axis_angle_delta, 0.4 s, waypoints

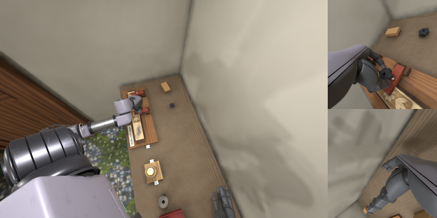R 356 -171 1001, 60 80 -8, 33 -34 -88, 96, tips 15 -12 123, 26 105 124, 5 106 125, -16 106 122, -40 102 103. L 328 465 892, 0 0 -100, -81 -58 0, 17, tips 15 -24 124, 22 -67 126, 5 -45 63, -12 -43 56, -28 -40 51. Base. Head 50 63. Camera 201 48 1651, 29 35 -89, 77 -64 0

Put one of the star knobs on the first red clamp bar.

right position: 0.0 0.0 0.0; thumb: 0.0 0.0 0.0; index: 0.0 0.0 0.0
left position: 0.0 0.0 -0.3; rotation: 0.01 0.74 -0.67 0.1; gripper: 0.2; thumb: 0.7 -3.4 -1.3; index: -0.3 3.4 -1.6; middle: 0.0 0.0 0.0; ring: 0.0 0.0 0.0; little: 0.0 0.0 0.0
base: 0.0 0.0 0.0
